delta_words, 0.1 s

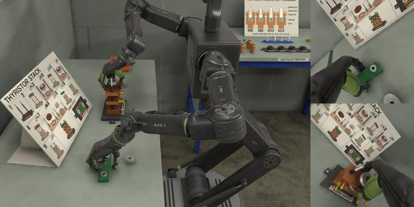R -174 632 1203, 0 100 9, -100 1 -6, 47, tips 16 16 124, 24 78 125, 7 78 125, -10 43 56, -22 42 51. L -160 740 815, 1 100 0, 100 -1 -1, 46, tips 15 -16 124, 23 -77 125, 6 -77 125, -10 -40 66, -22 -39 60. Base. Camera 755, 1 51 86, 100 -2 0

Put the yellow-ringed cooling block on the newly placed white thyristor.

R right 1 down 2 tipaway 0 close 14t500512498i499494499m499494499r500500500l501500500 L right 0 close 8t500495500i500504500m500504500r500500500l500500500 B500500500
